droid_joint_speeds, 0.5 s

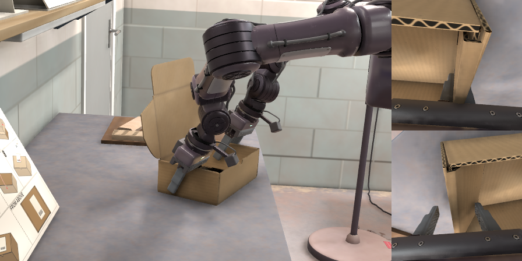R joints 84 33 -110 101 -49 -29 152, 518 -74 911, 42 13 -90, -2 99 13, 66. L joints 79 40 -109 98 -49 -33 140, 536 162 884, 44 0 -90, 0 100 0, 9. Torso joints 812. Base. Camera -140 1432 1412, 43 -87 -26, -89 -46 5

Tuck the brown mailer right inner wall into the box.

[-0.06, -0.18, -0.05, -0.09, -0.15, -0.24, 0.14, 0.40, 0.00, 0.00, 0.00, 0.00, 0.00, 0.00, 0.00, 0.96, 0.001, 0.000, 0.000, 0.000]
